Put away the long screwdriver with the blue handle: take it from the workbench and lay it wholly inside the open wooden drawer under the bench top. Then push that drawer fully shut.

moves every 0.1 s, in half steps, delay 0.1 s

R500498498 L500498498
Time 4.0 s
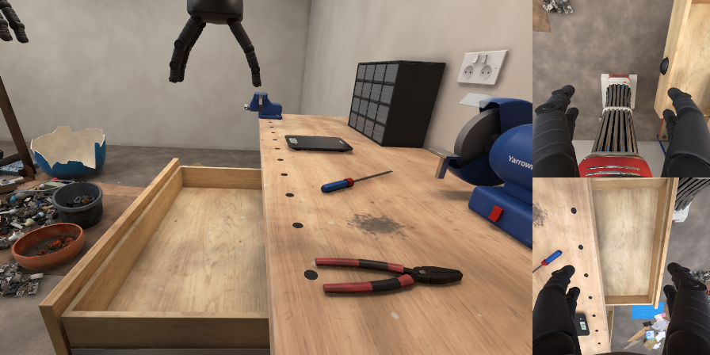C522 R476505383500600500400500497126t518426647i518574647m482574647r482426647e505458307 L362491391500600500600500503126t518574647i518426647m482426647r482574647e286444363

R510502498500504500500t500504500i500496500m500496500r500504500
R524510501500510500500t500507500i500493500m500493500r500507500
R544522503502518500500t500510500i500490500m500490500r500510500
R560532504502524500500t500510500i500490500m500490500r500510500
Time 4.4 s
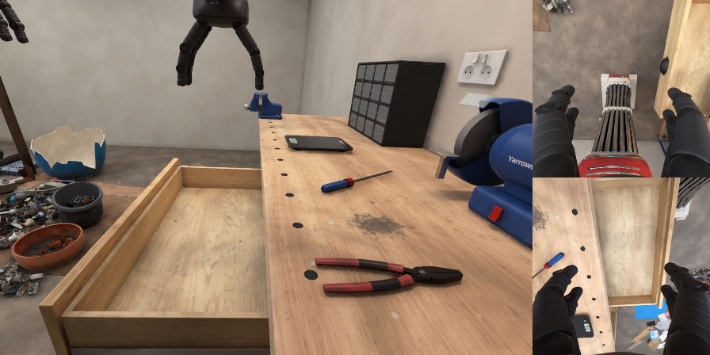C522 R481507383500600500400500504117t518433647i518566647m482566647r482434647e505459305 L362491391500600500600500503126t518574647i518426647m482426647r482574647e286444363

R570538504500530500500t500509500i500490500m500490500r500510500
R576540507500532498500t500506500i500490500m500490500r500510500
R576542507502532498500t500505500i500489500m500489500r500511500
R576544507502532498500t500505500i500489500m500489500r500511500
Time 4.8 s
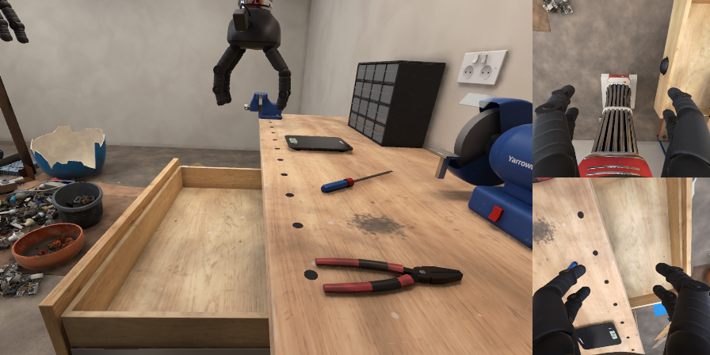C522 R497516385500600500404500527094t518443647i518554647m482554647r482446647e506463303 L362491391500600500600500503126t518574647i518426647m482426647r482574647e286444363

R578544505502532498500t500507500i500489500m500489500r500511500 L500496498
R576542507502532498500t500508500i500489500m500489500r500511500
R574542507502532498500t500508500i500489500m500489500r500511500
R574544507502532498500t500508500i500489500m500489500r500511500
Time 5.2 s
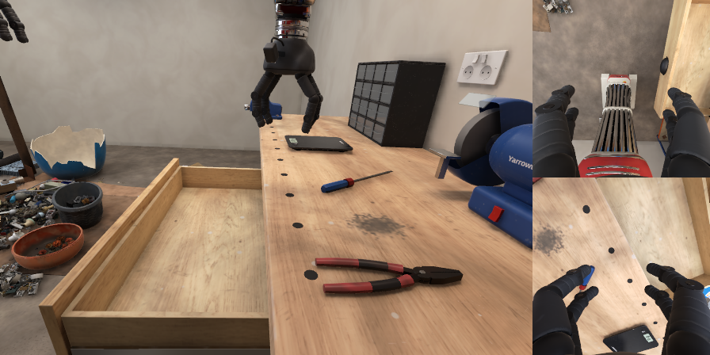C522 R514527387501600501413500549072t518452647i518541647m482541647r482460647e506464305 L362491391500600500600500503126t518574647i518426647m482426647r482574647e286444363

R574546507502532498500t500508500i500495500m500495500r500505500e493500520
R574548507502532498500t500508500i500496500m500496500r500504500e491498528
R574552507502532498500t500509500
R570554506502532498500t500505500
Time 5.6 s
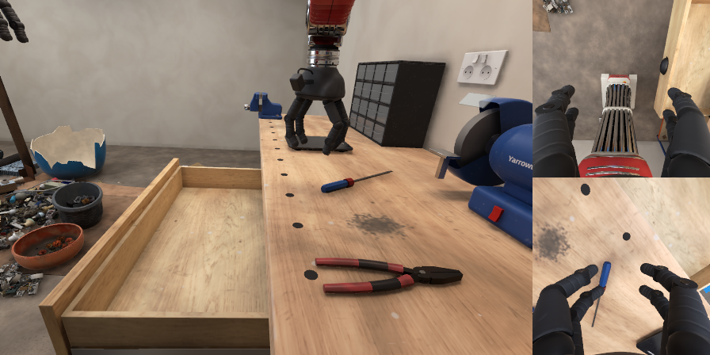C522 R530538389502600501427500569056t518463647i518534647m482534647r482466647e504465311 L362491391500600500600500503126t518574647i518426647m482426647r482574647e286444363

R566552504502530498500t500501499
R556548504502526498500t500505499i500492498m500492498r500508498
R540538503502518500500t500502500i500499500m500499500r500501500
R524526501502512500500i500501500m500501500r500499500
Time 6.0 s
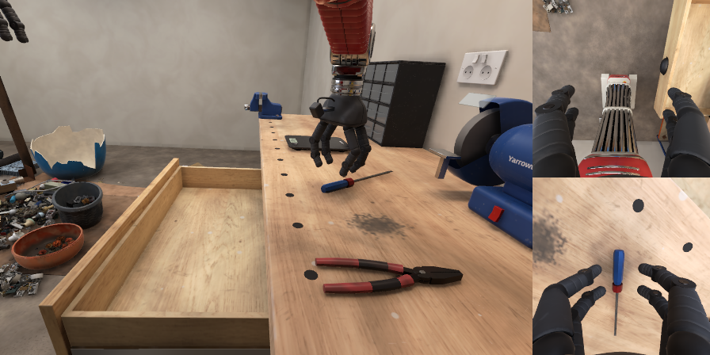C522 R542549390502600502442500581046t518467646i518530646m482530646r482470646e500469320 L362491391500600500600500503126t518574647i518426647m482426647r482574647e286444363

R512514498
R504502498500502498500
hold
hold
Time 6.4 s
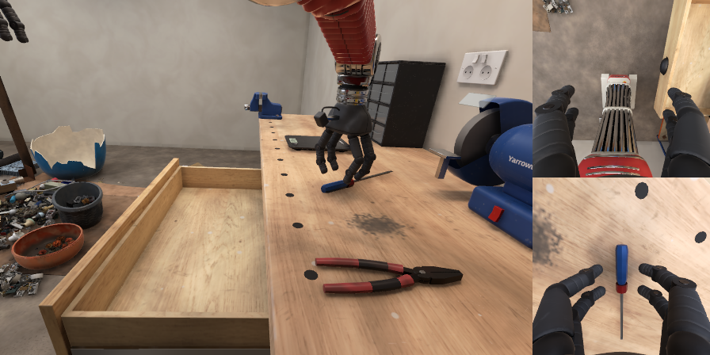C522 R543551390503600502444500583050t518467647i518533647m482533647r482467647e499470322 L362491391500600500600500503126t518574647i518426647m482426647r482574647e286444363

hold
R500498498
hold
R500496498
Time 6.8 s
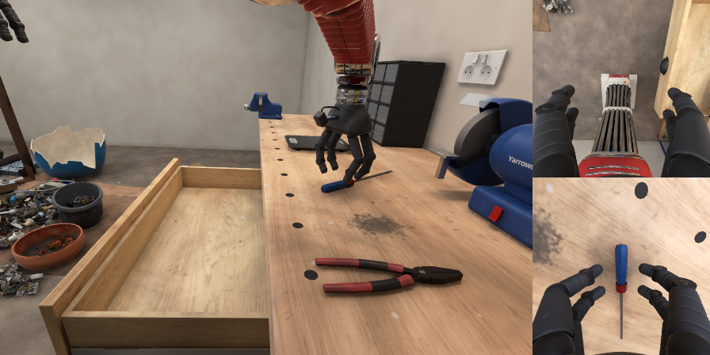C522 R543551390503600502444500583050t518467647i518533647m482533647r482467647e499470322 L362491391500600500600500503126t518574647i518426647m482426647r482574647e286444363

hold
hold
Rt500501500i500499500m500499500r500501500
R498504498500500502500t500504500i500496500m500496500r500504500
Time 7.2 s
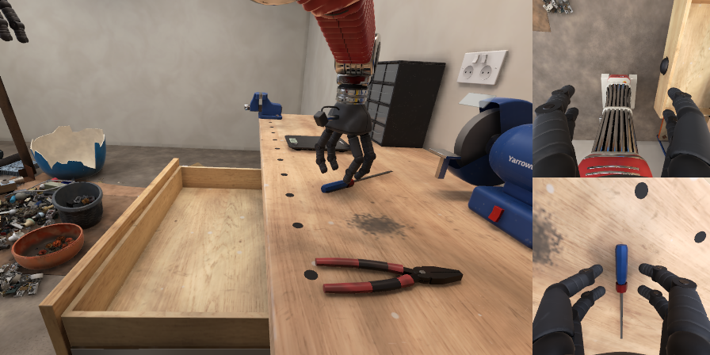C522 R543551390503600502444500583050t518467647i518533647m482533647r482467647e499470322 L362491391500600500600500503126t518574647i518426647m482426647r482574647e286444363

R498516498498502504500t500505500i500495500m500495500r500505500
R500526500498504504500t500505500i500495500m500495500r500505500
R500530500498504502500t500506500i500495500m500495500r500505500
R498528498498502502500t500506500i500495500m500495500r500505500
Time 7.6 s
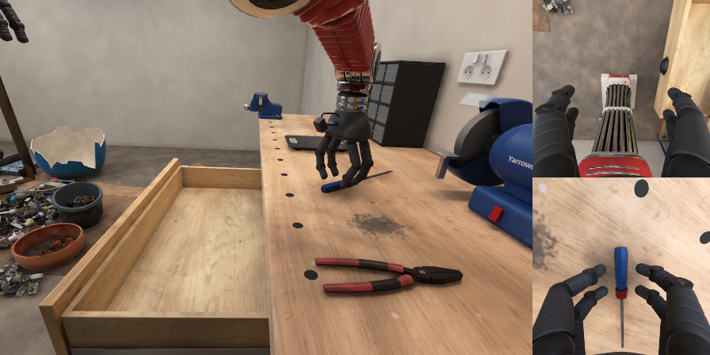C522 R543556390501600500446500584038t518473647i518527647m482527647r482473647e497473325 L362491391500600500600500503126t518574647i518426647m482426647r482574647e286444363

R498522498t500506500i500495500m500495500r500505500
R500512498t500506500i500495500m500495500r500505500
R502498498t500506500i500495500m500495500r500505500
Rt500505500i500495500m500495500r500505500
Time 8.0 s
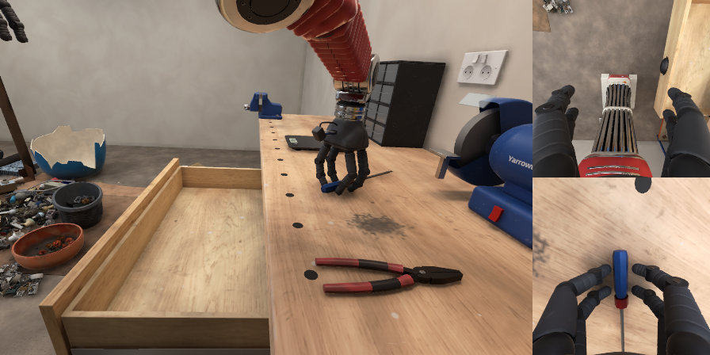C522 R543559390500600500446500584025t518481647i518522647m482522647r482478647e496475327 L362491391500600500600500503126t518574647i518426647m482426647r482574647e286444363

Rt500506500i500495500m500495500r500505500
Rt500506500i500495500m500495500r500505500
Rt500501500i500499500m500495500r500505500
Rt500502499i500498499m500498499r500501499
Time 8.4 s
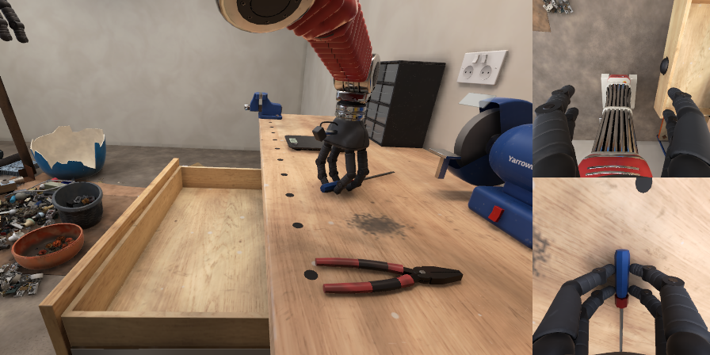C522 R543559390500600500446500584019t518485647i518519647m482518647r482482647e496475327 L362491391500600500600500503126t518574647i518426647m482426647r482574647e286444363

R498500500t500509496i500488496m500489496r500510496
Rt500516494i500479492m500481492r500519492
R500500498t500519491i500474488m500475488r500525488
Rt500518492r500524489
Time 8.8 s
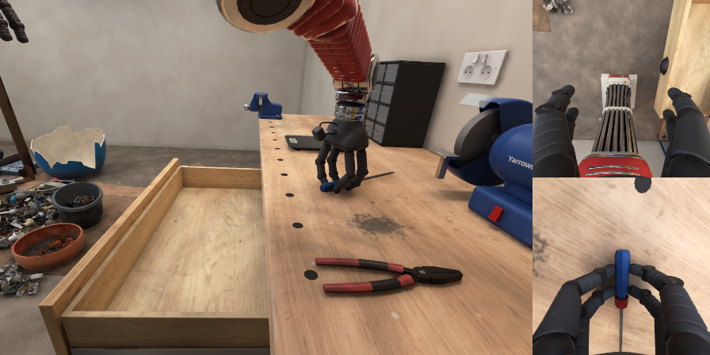C522 R543559390500600500446500584015t518487646i518518646m482517646r482484646e496475327 L362491391500600500600500503126t518574647i518426647m482426647r482574647e286444363

hold
Ri500475489m500476489
R498484498
R492462498500496500500
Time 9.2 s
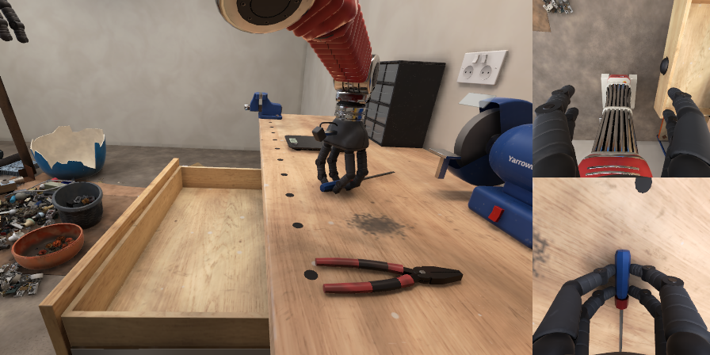C522 R543558390500600500446500584015t518487646i518518646m482516646r482485646e497475326 L362491391500600500600500503126t518574647i518426647m482426647r482574647e286444363

R474446499502490500500
R448440498500482500500
R424446499500474500500
R406464501500468500500
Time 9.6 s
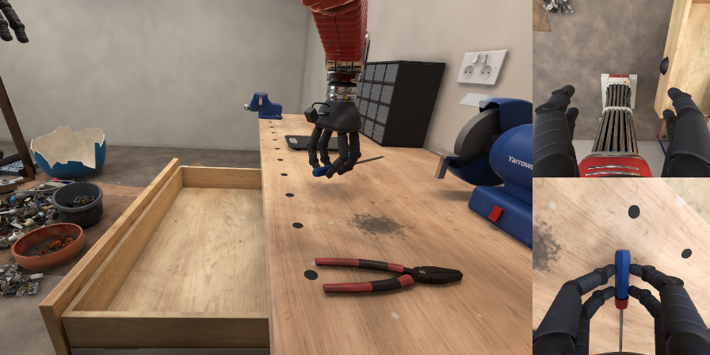C522 R533547390500600500436500577015t518487646i518518646m482516646r482485646e502468317 L362491391500600500600500503126t518574647i518426647m482426647r482574647e286444363

R394480500500466500500
R388490498500464502500
R388494498500464502500
R388498500500464502500
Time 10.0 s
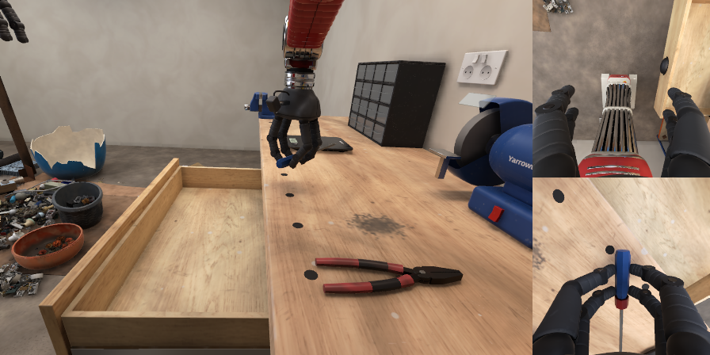C522 R510545390501600500418500557015t518487646i518518646m482516646r482485646e504467310 L362491391500600500600500503126t518574647i518426647m482426647r482574647e286444363

R390502500500464502500e498492508 Le500500500
R390508498500464502500
R390516498500464500500
R398532499500464500500
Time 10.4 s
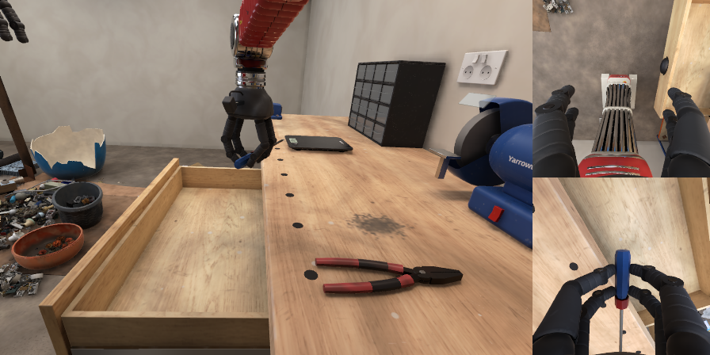C522 R486547390501600500406501534015t518487646i518518646m482516646r482485646e503466313 L362491391500600500600500503126t518574647i518426647m482426647r482574647e286444363

R410550501500466502500
R424572499500470502500
R444588498500474500500e478514547
R462600497500478500500e476522547
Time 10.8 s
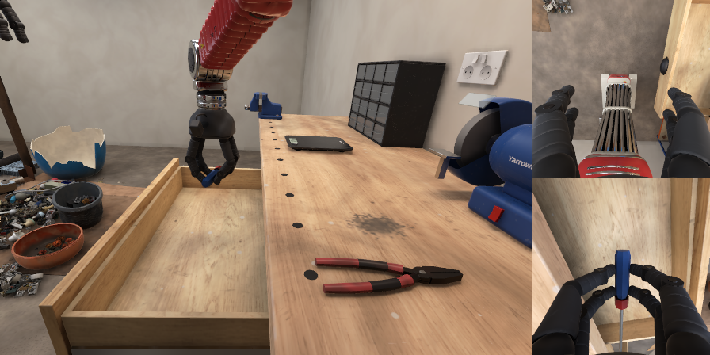C522 R469563390501600500401501511015t518487646i518518646m482516646r482485646e499468322 L362491391500600500600500503126t518574647i518426647m482426647r482574647e286444362

R482602499502484502500e477532543
R492608498500488502500e479550533
R498600498500492500500e479554527
R500592498502492500500
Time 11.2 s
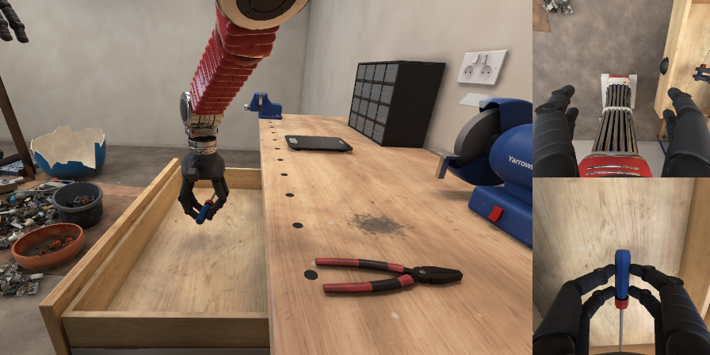C522 R466585390500600499400500501015t518487646i518518646m482516646r482485646e494477330 L362491391500600500600500503126t518574647i518426647m482426647r482574647e286444362

R500576500502494500500
R500550498502496500500
R500528498
hold
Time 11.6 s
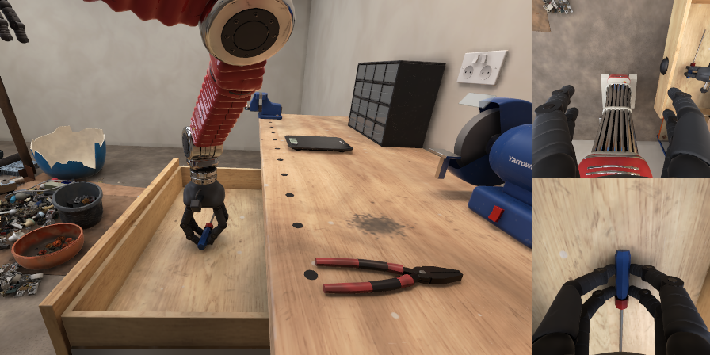C522 R466598390500600500400500498015t518487646i518518646m482516646r482485646e491484334 L362491391500600500600500503126t518574647i518426647m482426647r482574647e286444362

hold
R502496498
hold
hold
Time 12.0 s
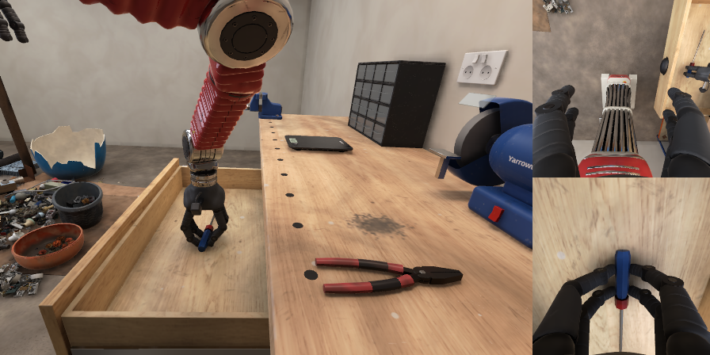C522 R467599390500600500400500498015t518487646i518518646m482516646r482485646e491484334 L362491391500600500600500503126t518574647i518426647m482426647r482574647e286444362

R500498500t500514495i500479492m500480492r500518493
Rt500505498i500492498m500492498r500507498
R500500500t500499500i500500501m500500501r500500501
Ri500501500m500501500r500500499
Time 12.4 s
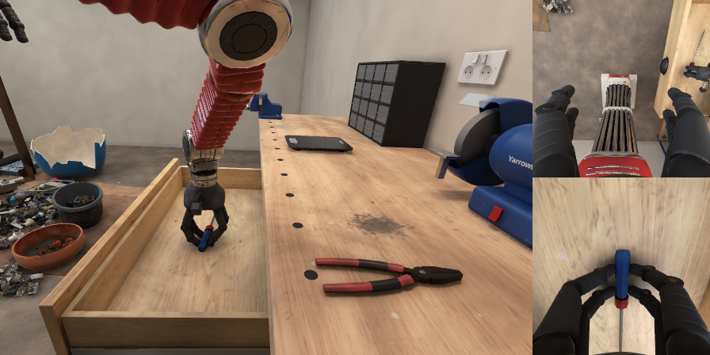C522 R467598390500600500400500498017t519485647i518518647m482517647r482483647e490484334 L362491391500600500600500503126t518574647i518426647m482426647r482574647e286444362

R500500498r500500499
R498494498t500500499i500501499m500501499r500500499
R496476496500498498500t500498500i500503500m500502500r500498500
R494452494500496496500t500492500i500507500m500506500r500494500
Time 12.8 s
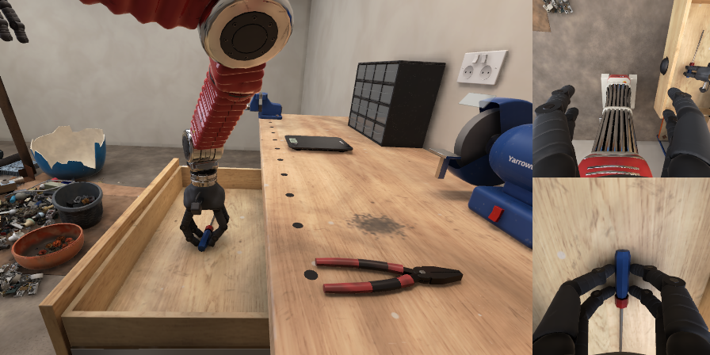C522 R466597390500600500400500497021t519484646i518520646m482519646r482482646e491483333 L362491391500600500600500503126t518574647i518426647m482426647r482574647e286444363

R488428488500494494500t500489500i500510500m500509500r500491500
R484412485500494492500t500492500i500506500m500506500r500494500e519456481
R475408483498492490500i500501500
R461408479498490488500
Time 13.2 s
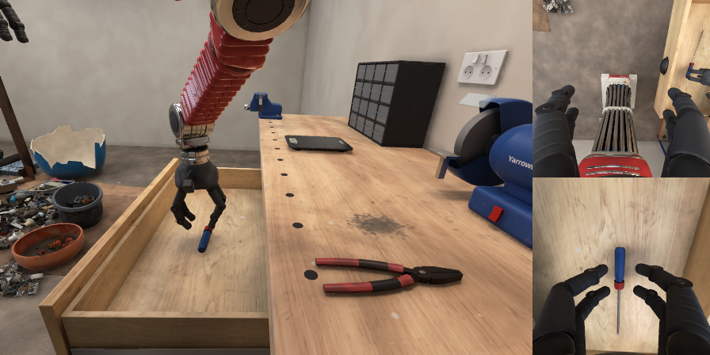C522 R463580387506600501400506492038t519474647i518528647m482526647r482474646e495474329 L362491391500600500600500503126t518574647i518426647m482426647r482574647e286444362

R443420470499486484500
R429436464499484482500
R417458461499484480500e473480543
R407474459499484480500
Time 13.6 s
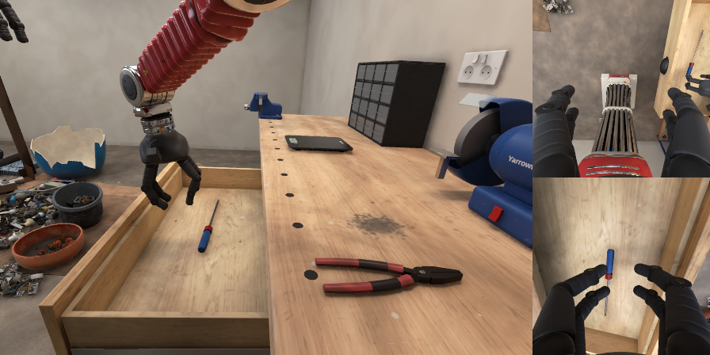C522 R449566380519598502404519482037t519474647i518526646m482526647r482474646e493469333 L362491391500600500600500503126t518574647i518426647m482426647r482574647e286444362

R403488459499484480500
R405496459499484482500e438522570
R401500457497484482500e423530575
R403502457499484480500
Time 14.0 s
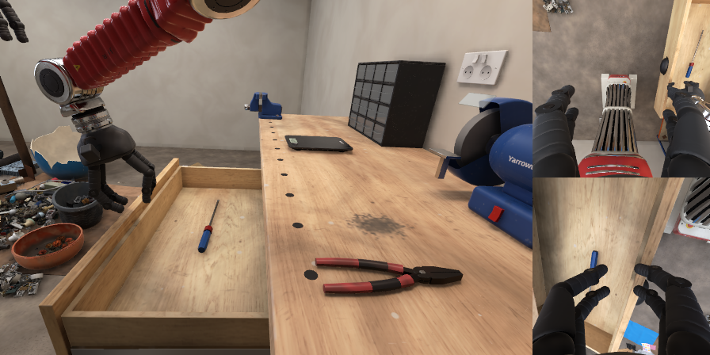C522 R429565371533594504410532470037t519474647i518526647m482526647r482474646e479472348 L362491391500600500600500503126t518574647i518426647m482426647r482574647e286444362

R409512459499482478500
R415526463499480476500
R433546470499478474500
R455564476499476474500e389554540
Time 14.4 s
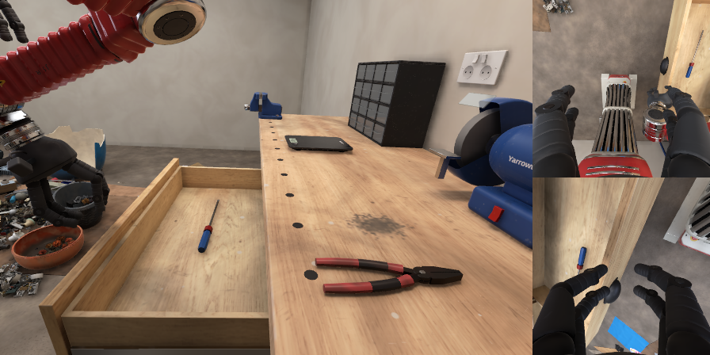C522 R411571364549587510423548457037t519474647i518526647m482526647r482474646e455481363 L362491391500600500600500503126t518574647i518426647m482426647r482574647e286444362

R476578485499478474500
R490586492499478474500
R502588496499478474500e438580494
R510586496499478476500e455584482
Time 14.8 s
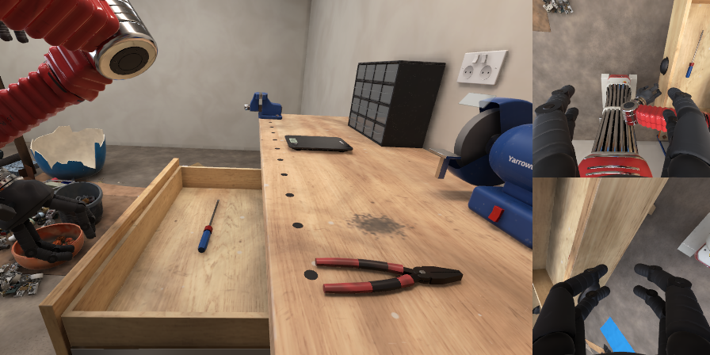C522 R409589362563576518442561445037t519474647i518526647m482526647r482474646e437495365 L362491391500600500600500503126t518574647i518426647m482426647r482574647e286444362

R520564497501482482500
R524538499500488488500
R516516499500494494500
R506504498
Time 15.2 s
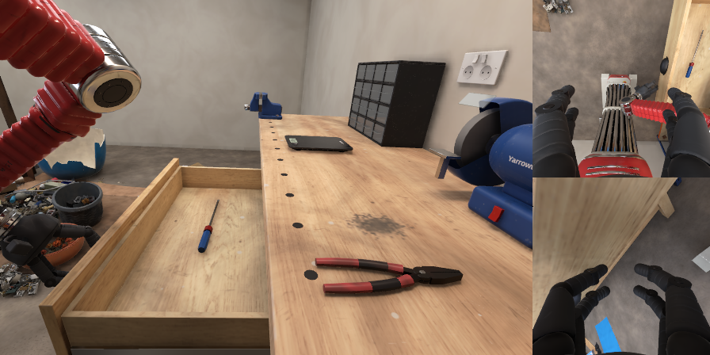C522 R413599362568569524454566440037t519474647i518526647m482526647r482474646e433504363 L362491391500600500600500503126t518574647i518426647m482426647r482574647e286444362

hold
hold
R512496498e520508493
R528498499e538512487
R546498500500500496500e542506487
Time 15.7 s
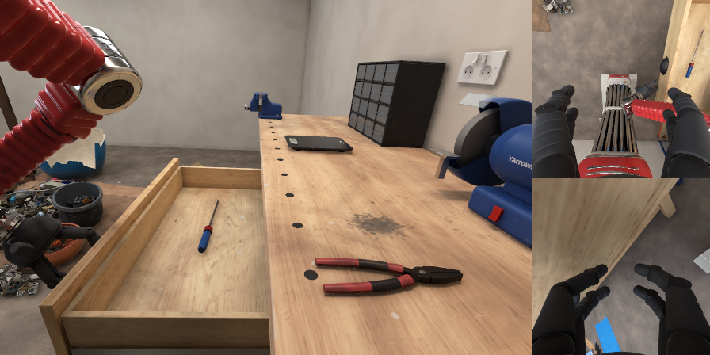C522 R415599362568569524454566440037t519474647i518526647m482526647r482474646e437505361 L362491391500600500600500503126t518574647i518426647m482426647r482574647e286444362

R560498500500502492500e538498491
R582500499498504488500
R598500499499504484500
R608500500499504480500t501495502e559506476
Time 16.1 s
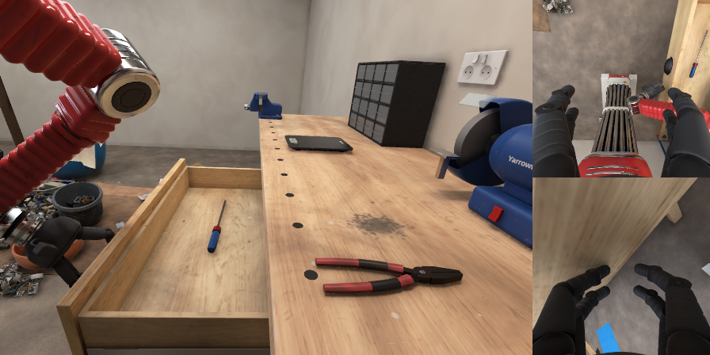C522 R428599363573565523458568440033t518478645i518526647m482526647r482474646e445504359 L362491391500600500600500503126t518574647i518426647m482426647r482574647e286444363

R612498500497504476500t501494502e559508474
R616498500497504474500t501492502e547502480
R616498502499504474500t501492502e537498483
R614498502499506474500t501491502e535500481
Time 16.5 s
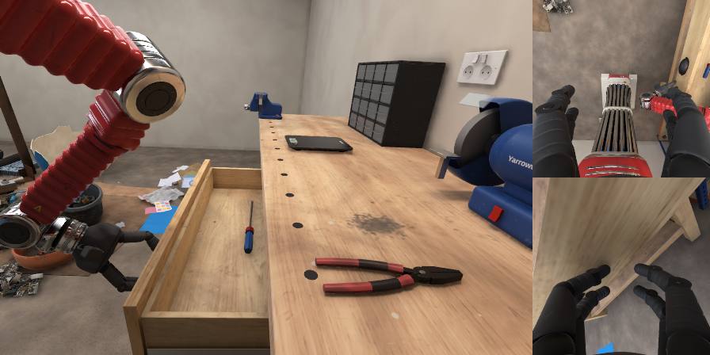C522 R451599363583552520468573440033t518477646i518526647m482526647r482474646e455505355 L362491391500600500600500503126t518574647i518426647m482426647r482574647e286444362

R616498502499506474500e545510470
R614498502497504476500t501492502e543512469
R616498500497504478500
R616498502499504480500
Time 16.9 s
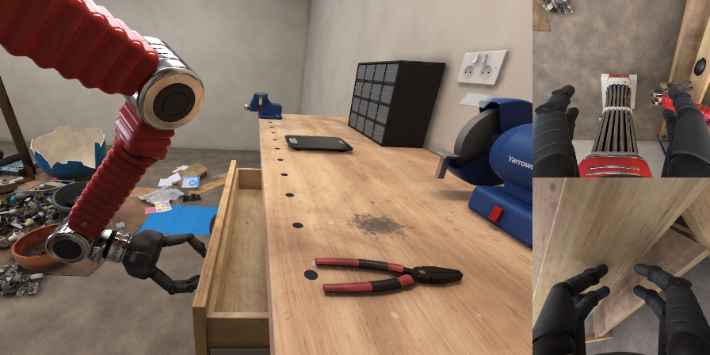C522 R475599364592537516480577440036t519474647i518526647m482526647r482474646e464507349 L362491391500600500600500503126t518574647i518426647m482426647r482574647e286444362

R612498502499504482500e539508467
R604498502498502488500e541504465
R596498499
R580496501e537492473
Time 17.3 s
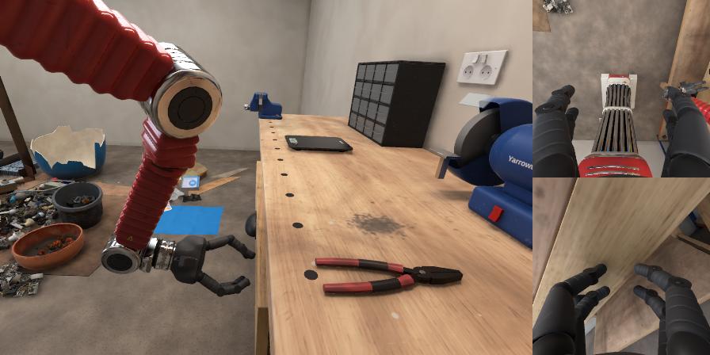C522 R497599365596526513487578439038t519472647i518526647m482526647r482474646e471508343 L362491391500600500600500503126t518574647i518426647m482426647r482574647e286444362

R564496500t500497500e535496473
R542496499t499498500e525498481
R526498499t499500500
R512498500t499504499
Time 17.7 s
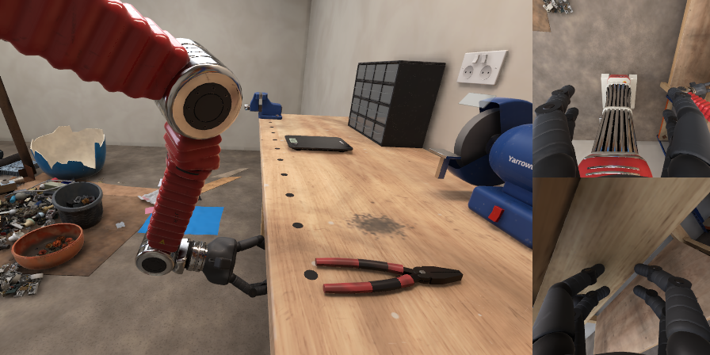C522 R509599365596526513487578439041t519469647i518526647m482526647r482474646e477507339 L362491391500600500600500503126t518574647i518426647m482426647r482574647e286444362

Rt500505499
hold
Rt500503500
R496498498t500499500i500502500m500503500r500497500
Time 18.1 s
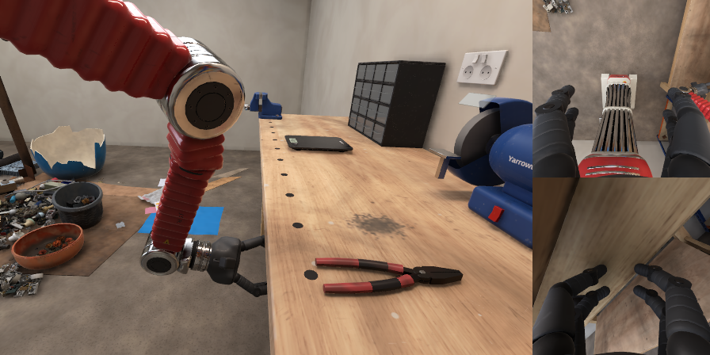C522 R510599365596526514487578439037t518473646i518526647m482526647r482474646e477507339 L362491391500600500600500503126t518574647i518426647m482426647r482574647e286444362

R474498495t500495500i500506500m500506500r500493500
R444496494t500490500i500509500m500509500r500490500
R418492495t500489500i500511500m500511500r500489500
R404488495m500508500
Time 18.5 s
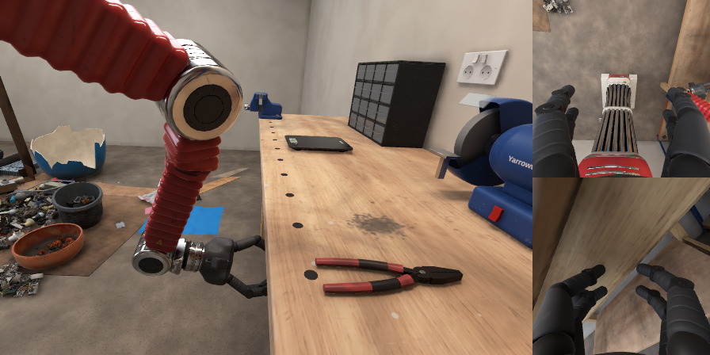C522 R502599364595527513487578439050t518467647i518533647m482533647r482467646e474508341 L362491391500600500600500503126t518574647i518426647m482426647r482574647e286444362

R420484495
R440484496
R470488497
hold
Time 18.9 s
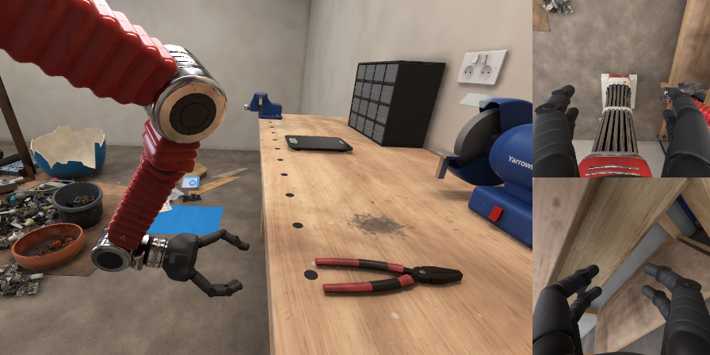C522 R486596363595527514487578439062t518461647i518539647m482539647r482461646e470509344 L362491391500600500600500503126t518574647i518426647m482426647r482574647e286444362

hold
hold
hold
hold
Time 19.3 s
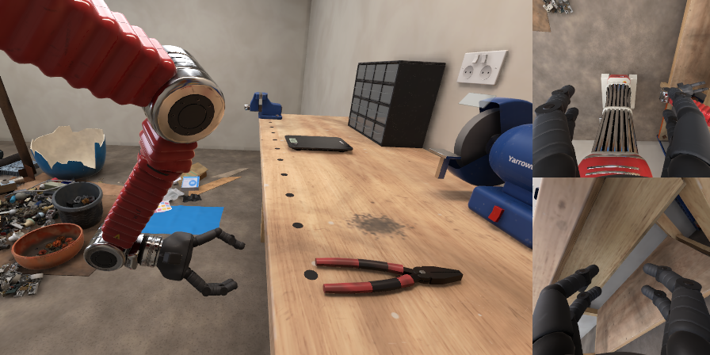C522 R486596363595526514487578439062t518461647i518539647m482539647r482461646e470509344 L362491391500600500600500503126t518574647i518426647m482426647r482574647e286444362

hold
hold
hold
hold
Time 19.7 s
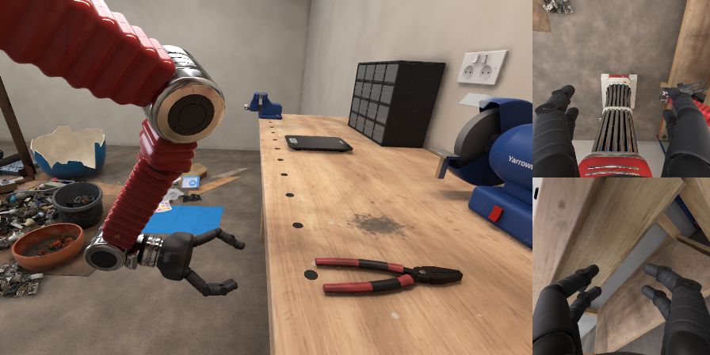C522 R486596363595526514487578439062t518461647i518539647m482539647r482461646e470509344 L362491391500600500600500503126t518574647i518426647m482426647r482574647e286444362

done
